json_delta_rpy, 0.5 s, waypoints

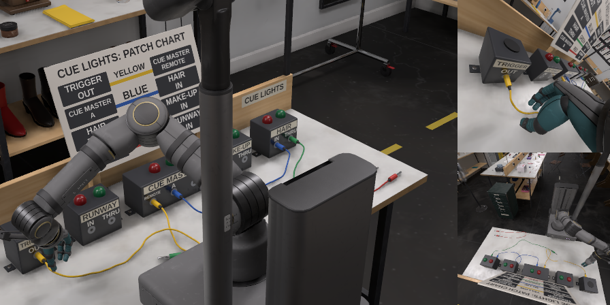R 390 260 80, 1 5 -100, 55 -83 -3, 27, tips 13 20 104, 18 59 105, 4 59 105. Base. Camera -821 787 1120, 65 -56 -51, -65 -76 0

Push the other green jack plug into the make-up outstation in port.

{"arm": {"position": {"x": -19.6, "y": -6.2, "z": -0.1}, "rotation": {"roll": -0.1, "pitch": 0.0, "yaw": 23.6}, "thumb": {"thumb_x": 0.0, "thumb_y": -0.6, "thumb_z": -0.2}, "index": {"index_x": 0.2, "index_y": 0.8, "index_z": 0.0}, "middle": {"middle_x": -0.4, "middle_y": 0.5, "middle_z": 0.0}}, "base": {"forward": 0.0, "left": 0.4, "turn_left": 0.0}}
